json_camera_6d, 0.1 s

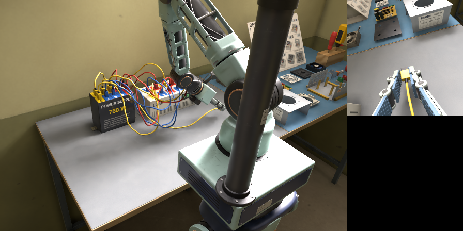R 192 -42 1263, 58 34 74, 57 48 -67, 20. Base. Camera 717, 4 -83 -55
{"arm": {"position": [0.192, -0.042, 1.263], "rotation": [0.579, -0.810, -0.086, 0.568, 0.477, -0.671], "gripper": 0.020}, "base": [0.000, 0.000, 0.000]}

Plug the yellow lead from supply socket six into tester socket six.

{"arm": {"position": [0.177, -0.072, 1.259], "rotation": [0.666, -0.746, 0.028, 0.567, 0.481, -0.669], "gripper": 0.000}, "base": [0.000, 0.000, 0.000]}
